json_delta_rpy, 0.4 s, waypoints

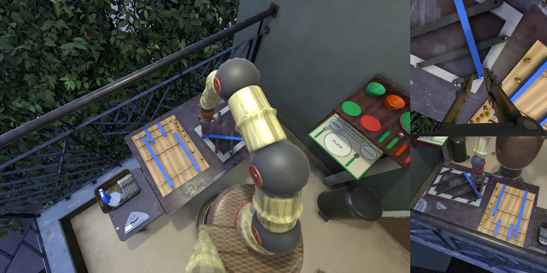R 537 240 713, 0 -1 -100, -97 25 -1, 28. Base. Camera 40 202 1682, 42 4 -90, 10 -99 0

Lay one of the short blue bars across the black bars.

{"arm": {"position": {"x": 5.0, "y": 153.8, "z": 0.2}, "rotation": {"roll": 0.2, "pitch": 0.3, "yaw": -17.9}}, "base": {"forward": 0.1, "left": -0.1, "turn_left": 0.0}}
